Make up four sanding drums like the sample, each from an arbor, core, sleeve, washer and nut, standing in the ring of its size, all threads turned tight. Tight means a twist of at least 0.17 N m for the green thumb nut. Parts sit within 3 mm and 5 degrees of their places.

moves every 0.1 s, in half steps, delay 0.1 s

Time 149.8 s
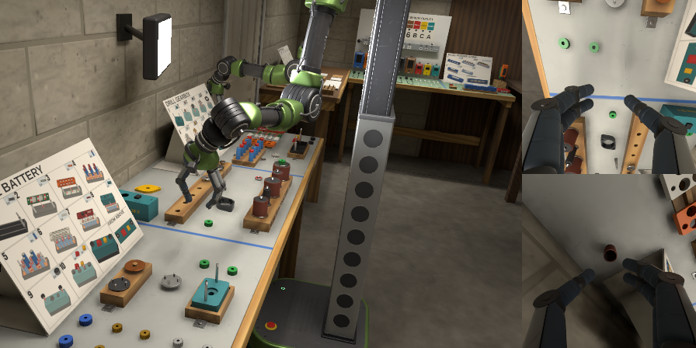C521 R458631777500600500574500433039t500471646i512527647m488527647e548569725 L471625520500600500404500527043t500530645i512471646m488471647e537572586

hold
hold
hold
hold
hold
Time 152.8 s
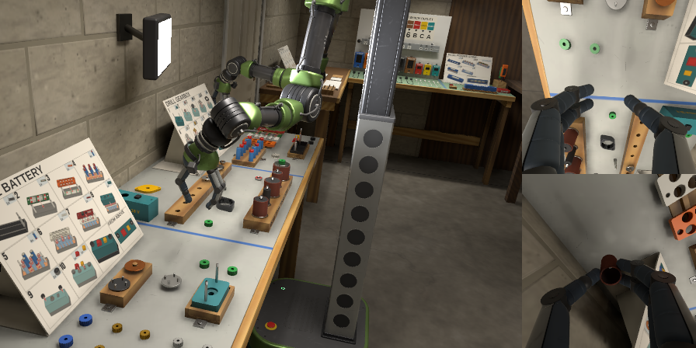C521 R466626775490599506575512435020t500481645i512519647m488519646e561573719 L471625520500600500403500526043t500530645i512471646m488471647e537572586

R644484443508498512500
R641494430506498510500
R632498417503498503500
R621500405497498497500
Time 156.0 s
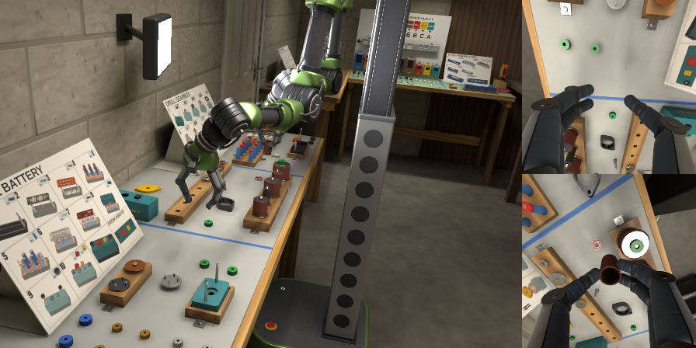C521 R518622647500600500580500440021t500481645i512518646m488518646e574574711 L471625520500600500403500526043t500530645i512471646m488471647e537572586

hold
R501498504
hold
hold
hold
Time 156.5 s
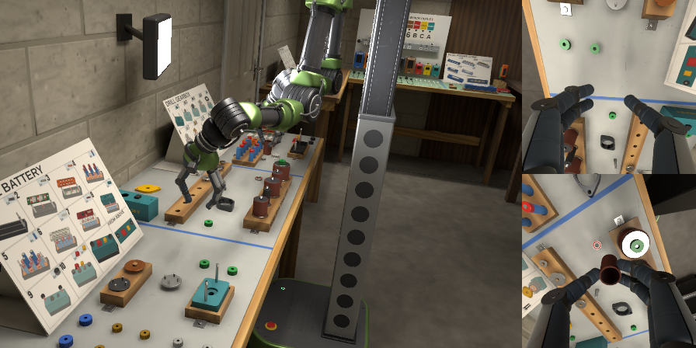C521 R517622647500600500580500440021t500481645i512518646m488518646e574574711 L471625520500600500403500526043t500530645i512471646m488471647e537572586

R501500502
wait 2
B499502500
B498510500
B495521499
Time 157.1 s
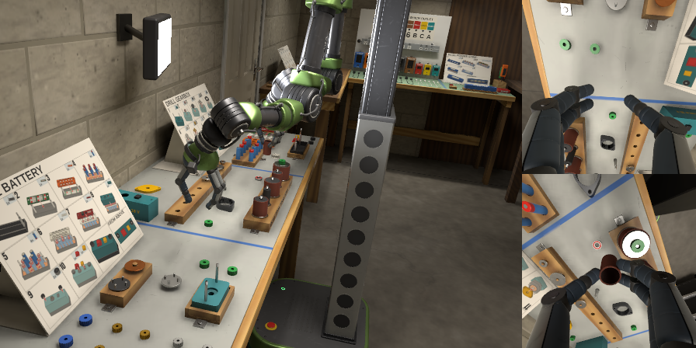C521 R517622646500600499580500440021t500481645i512518646m488518646e574574710 L471624519500600500403500526043t500530645i512471646m488471647e537572585

B492532499
B489541498
B488549498
B487555498
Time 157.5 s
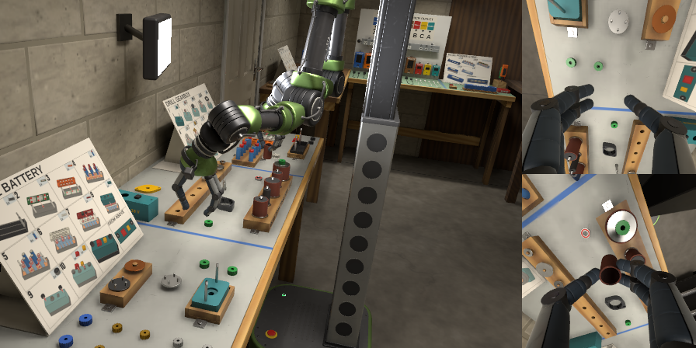C521 R517622633500600499580500440021t500481645i512518646m488518646e575574699 L471624506500600500404500526043t500530645i512471646m488471647e536572574

B486558498
B485558498
B486556498
B487553498
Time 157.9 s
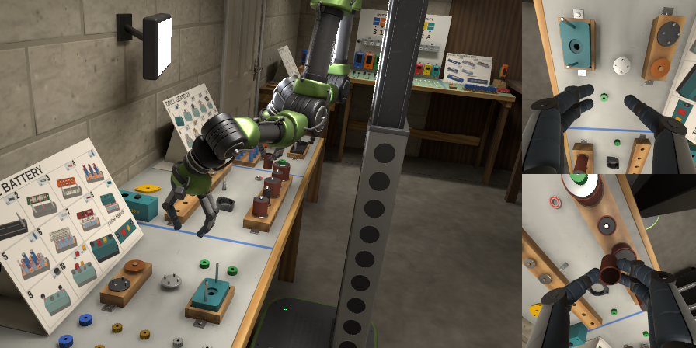C521 R517622608500600500579500439021t500481645i512518646m488518646e575574675 L470625481501600501404500527043t500530645i512471646m488471647e536572550

B489548498
B490540498
B493530499
B495519500
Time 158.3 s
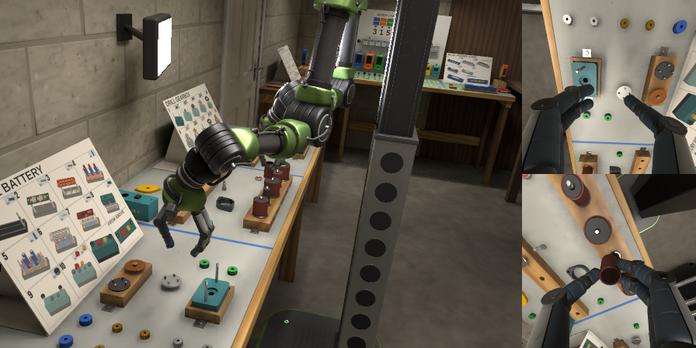C521 R517622588500600500579500439021t500481645i512518646m488518646e575574654 L469625462500600501404500528043t500530645i512471646m488471647e536572530

hold
hold
hold
hold
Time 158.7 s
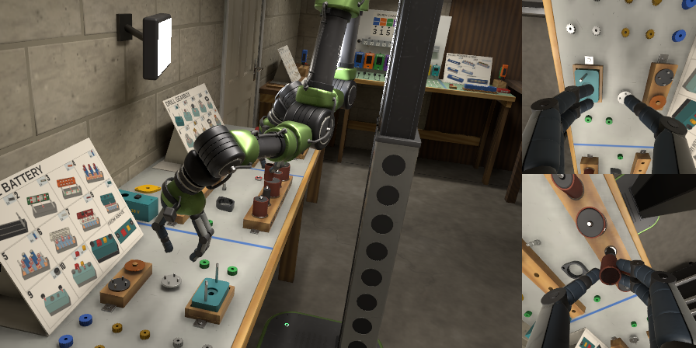C521 R517622586500600500579500439021t500481645i512518646m488518646e576574650 L469624459500600500404500527043t500530645i512471646m488471647e536572525

hold
hold
hold
hold
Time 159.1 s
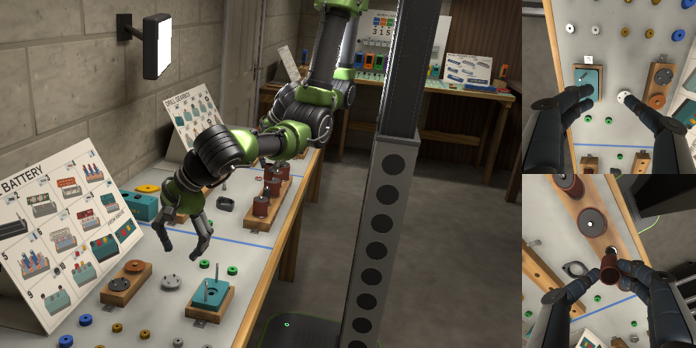C521 R517622585500600500579500439021t500481645i512518646m488518646e575574649 L469625459500600501404500527043t500530645i512471646m488471647e535572525

hold
hold
hold
hold
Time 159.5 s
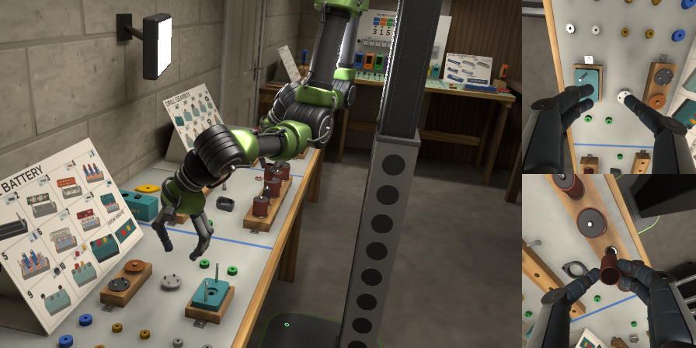C521 R517622586500600500579500439021t500481645i512518646m488518646e575574649 L469624459500600500404500527043t500530645i512471646m488471647e535572525

hold
hold
hold
hold
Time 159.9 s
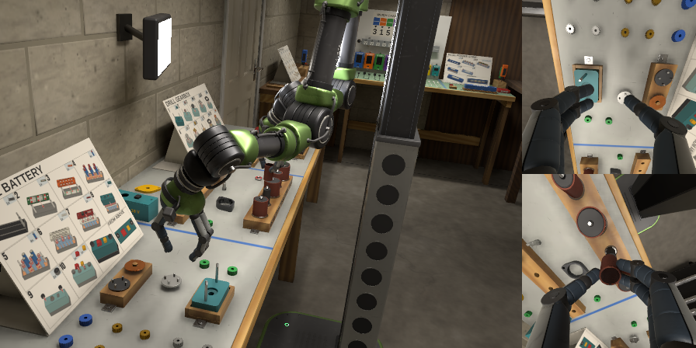C521 R517622586500600500579500439021t500481645i512518646m488518646e575574649 L469625459500600501404500527043t500530645i512471646m488471647e535572525

hold
hold
R502508499
R500516494t500513495
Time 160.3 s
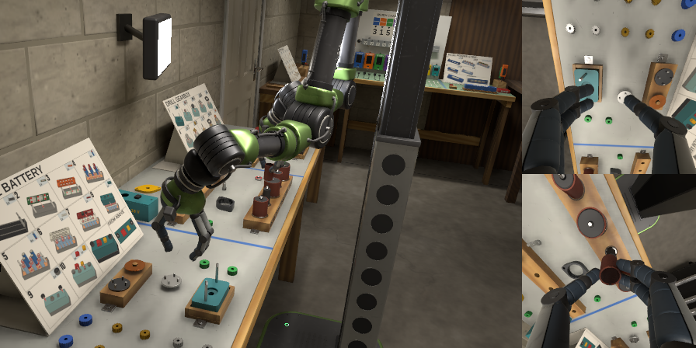C521 R517622586500600500579500439021t500481645i512518646m488518646e575574649 L469625459500600500404500527043t500530645i512471646m488471647e535572525

R499522490500500497500
R499524490
R500518494
R500514497
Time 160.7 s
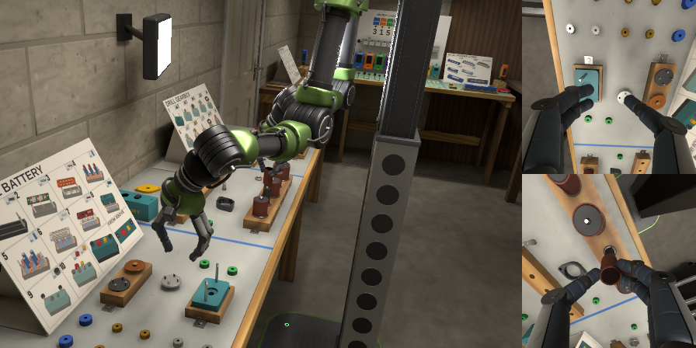C521 R517626584501600500579499439020t500481645i512519646m488518647e574574648 L469625459500600500404500527043t500530645i512471646m488471647e535572525

R502514499
R503520500
R503526500
R503530500
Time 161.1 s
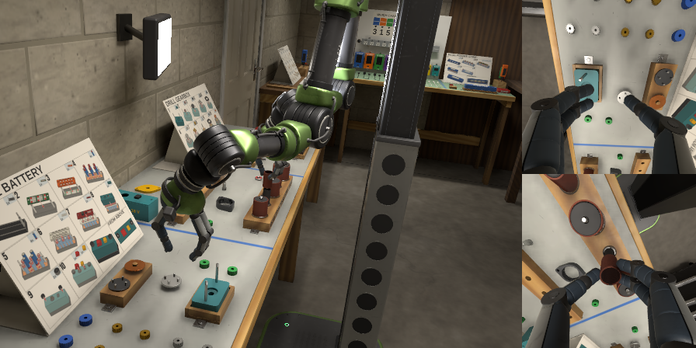C521 R517629584501600500579499439020t500481645i512519646m488518647e574574647 L469625459500600500404500527043t500530645i512471646m488471647e535572525

R503538503
R501544502
R501552502
R501556502
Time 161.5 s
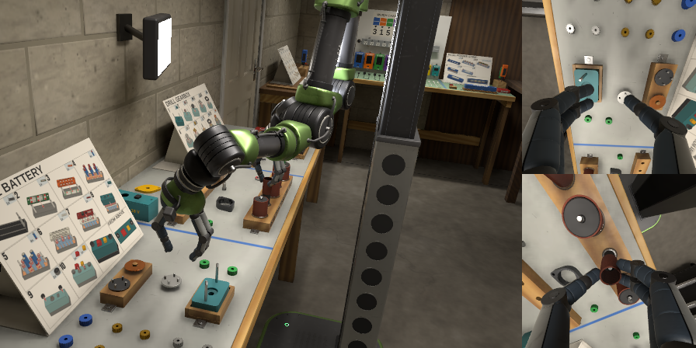C521 R517634584501600500579499439020t500481645i512519646m488518647e574574647 L469625459500600500404500527043t500530645i512471646m488471647e535572525

R503550500
R504538502
R504524502
hold
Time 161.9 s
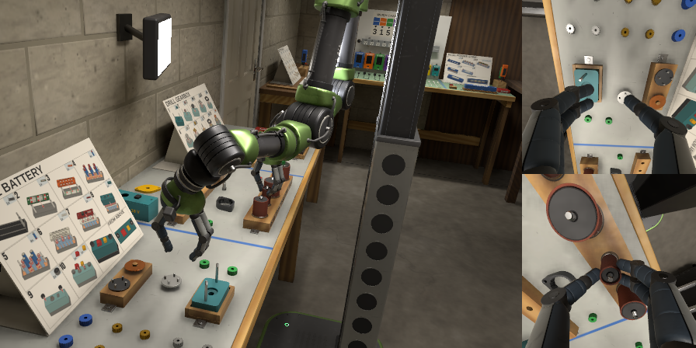C521 R517642584501600500579499439020t500481645i512519646m488518647e574574647 L469625459500600500404500527043t500530645i512471646m488471647e535572525

hold
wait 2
R501502502t500506498i500494498m500495498
R501500502t500501500i500500501m500499500
Rt500499500i500502500m500502500
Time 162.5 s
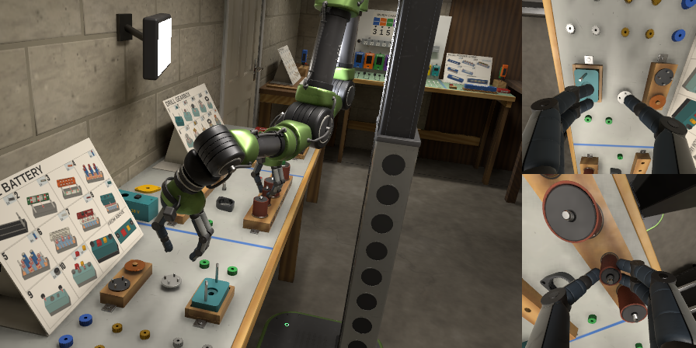C521 R517642584501600500579499439021t500481645i512519646m488518646e574574647 L469625459500600500404500527043t500530645i512471646m488471647e535572525

Rt500498500i500503500m500503500
Rt500497500i500503500m500504500
Rt500494500i500505500m500506500
hold
Rm500503500
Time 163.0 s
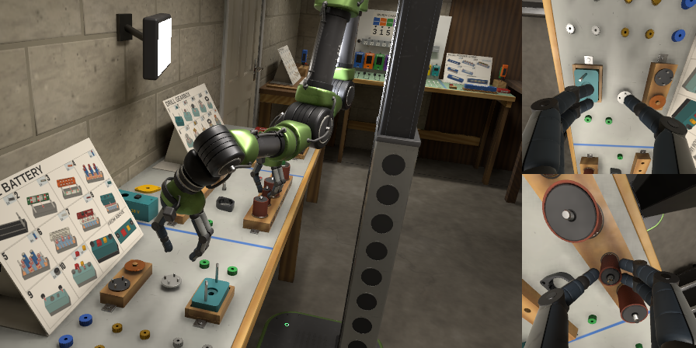C521 R516642584501600500579499439029t500477645i512523647m488523647e574574647 L469625459500600500404500527043t500530645i512471646m488471647e535572525

R503494503
R503476503
R501452504t500498500i500502500m500502500
R489428518
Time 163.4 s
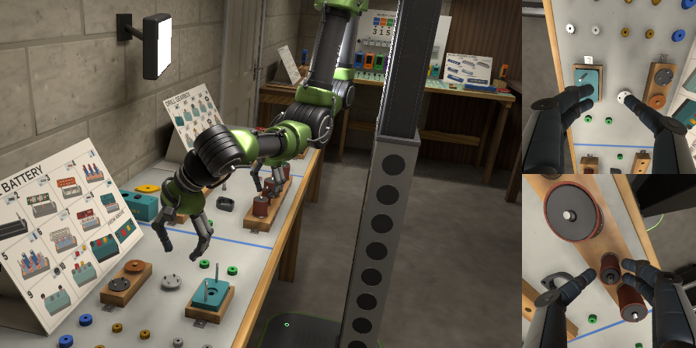C521 R517642584501600500579499439036t500473645i512526647m488526647e574574647 L469625459500600500404500527043t500530645i512471646m488471647e535572525

R475418535
R452430563
R434454589
R420476607
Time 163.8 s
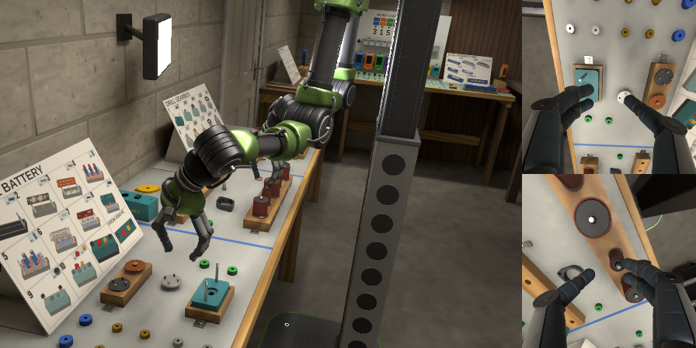C521 R512630589501600500579499439039t500471645i512527647m488528647e576574650 L469625459500600501404500527043t500530645i512471646m488471647e535572525

R413488613501498502500
R411494617
R411498617
R411500617
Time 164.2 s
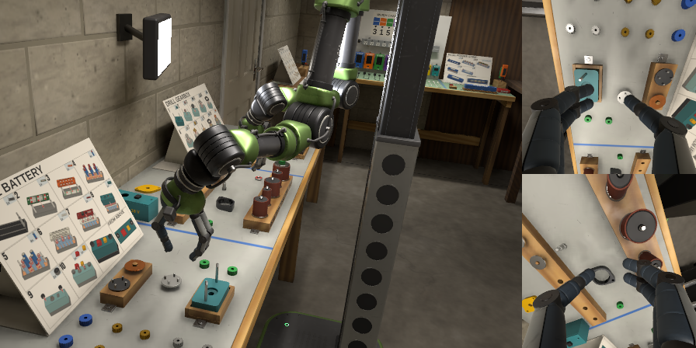C521 R498628606502600499579498439039t500471645i512528647m488528647e578574651 L469625459500600500404500527043t500530645i512471646m488471647e535572525

R410500616
R411500617
R411502617501500504500
R414504612
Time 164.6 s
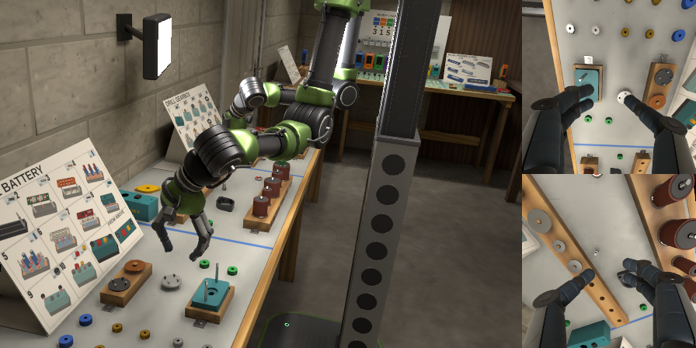C521 R486628621502600499580498439039t500471645i512528647m488528647e576574650 L469625459500600500404500527043t500530645i512471646m488471647e535572525

R421508604
R438516584
R453520562
R473518539
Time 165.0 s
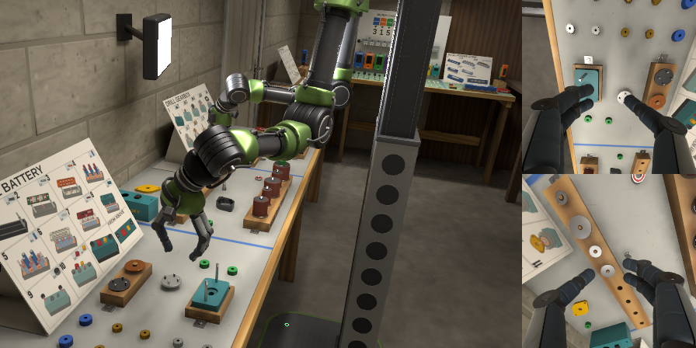C521 R473629637501600499580499439039t500471645i512528647m488528647e571574648 L469625459500600500404500527043t500530645i512471646m488471647e535572525

hold
hold
hold
hold
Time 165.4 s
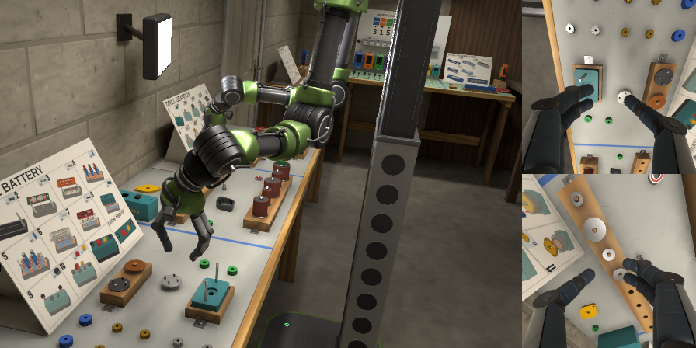C521 R469631642500600500580500439039t500471645i512528647m488528647e568574648 L469625459500600500404500527043t500530645i512471646m488471647e535572525

hold
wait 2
R503528500
R500556500500498500500
R501586502
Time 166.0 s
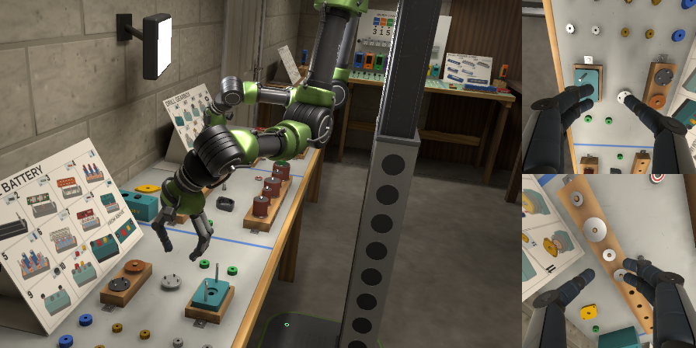C521 R469633642500600500580500439039t500471645i512528647m488528647e568574648 L469625459500600500404500527043t500530645i512471646m488471647e535572525

R501596502t500504500i500495500m500496500
R501592502t500505500i500494500m500495500
R503576500t500505500m500495500
R503550500t500505500i500494500m500495500
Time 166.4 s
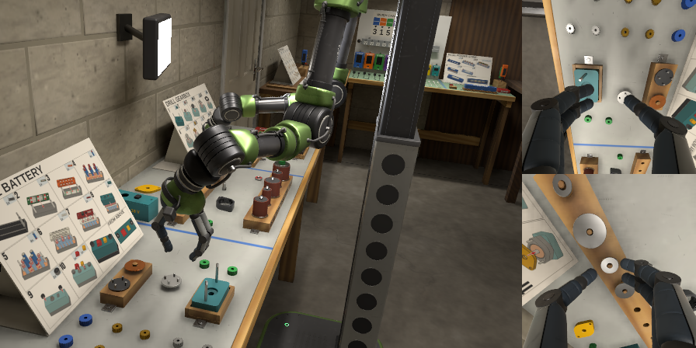C521 R469647642501600500580500440032t500475645i512523647m488524647e566574647 L469625459500600500404500527043t500530645i512471646m488471647e535572525

Rt500505500i500494500m500495500
Rt500505500i500494500m500495500
Rt500499500i500499500m500495500
Rt500501500i500498500m500499500
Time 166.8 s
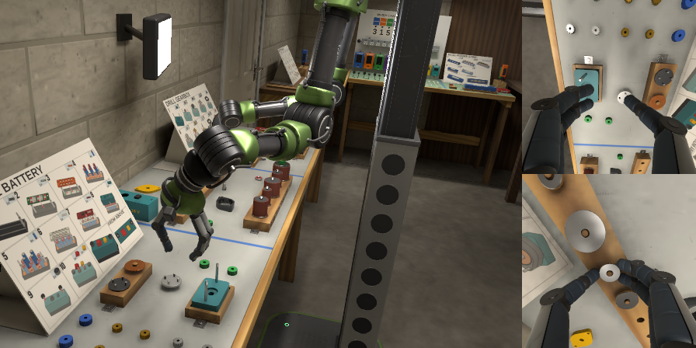C521 R469651642500600500580500440024t500479646i512519647m488519647e565574647 L469625459500600500404500527043t500530645i512471646m488471647e535572525

Rt500505499i500496499m500497499
Rt500510497i500493498m500495498
Rt500513496i500491497m500492497
Rt500511496i500490497
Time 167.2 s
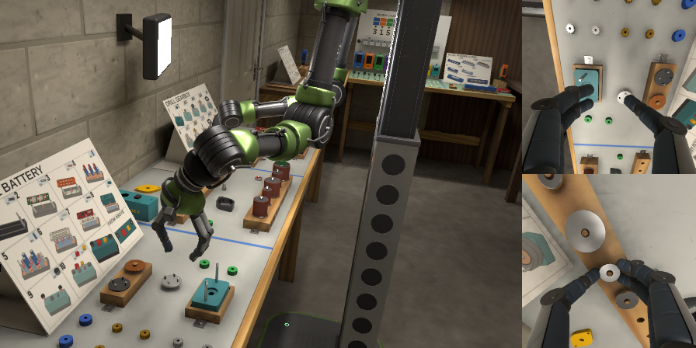C521 R469651642500600500580500440022t500480645i512519647m488518647e565574647 L469625459500600500404500527043t500530645i512471646m488471647e535572525

Rt500511496
R503500503
R503492503
R504480502
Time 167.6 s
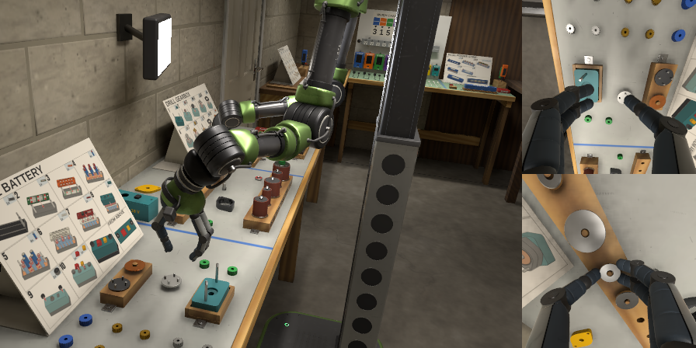C521 R469651642500600500580500440021t500481645i512519647m488518646e565574647 L469625459500600500404500527043t500530645i512471646m488471647e535572525

R503460500
R506440500
R516414497
R532398491
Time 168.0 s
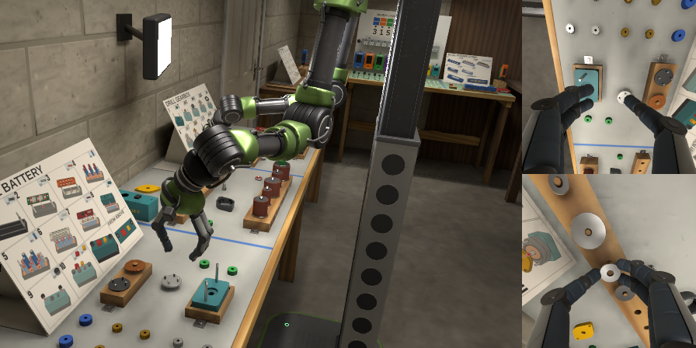C521 R470644642500600500580500440021t500481645i512519647m488519646e568574648 L469625459500600500404500527043t500530645i512471646m488471647e535572525

R561398482
R591412471
R617440461
R635464457
